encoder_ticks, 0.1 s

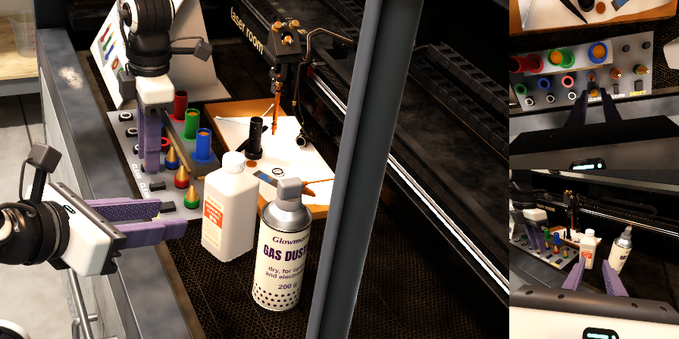R joints 87 66 -104 136 15 -27 -110, 472 -70 141, 64 67 -37, 72 -69 0, 41. L joints 97 52 -101 115 -89 83 -95, 411 219 34, 0 0 -100, 39 -92 0, 30. Torso joints 284. Base. Camera 559 -793 726, 2 82 -57, 100 3 8
3042,2797,864,3596,2217,1743,792,41,3153,2641,893,3356,1041,2989,968,30,284,0,0,2048

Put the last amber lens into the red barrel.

3042,2797,864,3596,2217,1743,792,41,3148,2641,891,3356,1035,2985,970,30,284,0,0,2048
